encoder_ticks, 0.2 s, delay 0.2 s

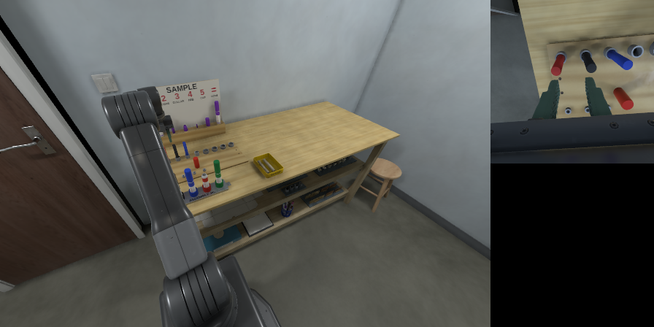R joints -3 57 38 0 83 4, 762 -28 977, 5 0 -100, -2 -100 0, 33. Torso joints 421. Base. Camera -92 -39 1471, 67 -35 -65, -46 -89 0
2012,2692,2480,2044,2987,2095,33,421,0,0,2048

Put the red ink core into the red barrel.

1992,2746,2405,2048,3038,2115,33,421,0,0,2048
